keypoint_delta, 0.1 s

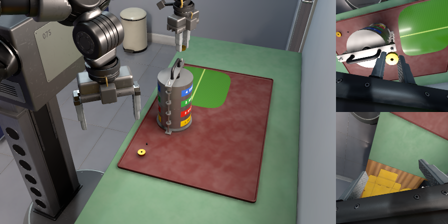R -128 506 577, 0 100 0, 96 0 29, 110. L 54 578 1045, 0 100 0, 68 0 73, 25. Base. Camera 867, 0 64 77, 100 -1 0

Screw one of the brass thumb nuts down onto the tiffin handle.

R500500500 L500514501481500483519500517 B500500500
